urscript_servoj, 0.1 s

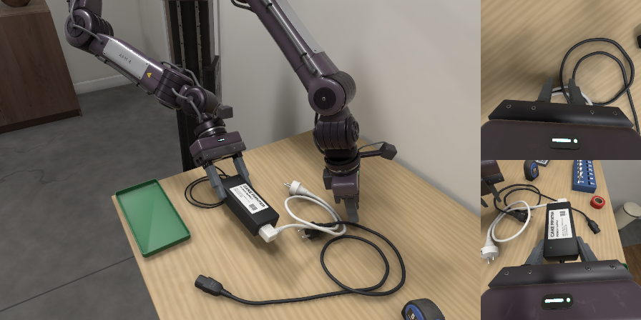R joints 38 -5 -76 60 3 -37 -144, 560 221 105, 64 45 -62, 67 -72 18, 60. L joints 80 -4 128 60 31 14 103, 545 485 53, 6 34 -94, 99 -17 0, 30. Torso joints 860. Camera 1105 282 606, -79 -7 -61, -10 100 1
servoj([0.6615, -0.0810, -1.3337, 1.0463, 0.0437, -0.6387, -2.5170]) # right
rq_move(116) # right
servoj([1.3951, -0.0713, 2.2317, 1.0520, 0.5454, 0.2463, 1.8055]) # left
rq_move(186) # left
set_torso([0.860])

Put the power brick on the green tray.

servoj([0.6604, -0.0769, -1.3369, 1.0517, 0.0503, -0.6331, -2.5178]) # right
rq_move(140) # right
servoj([1.3735, -0.0437, 2.2483, 0.9994, 0.5351, 0.2784, 1.8403]) # left
rq_move(204) # left
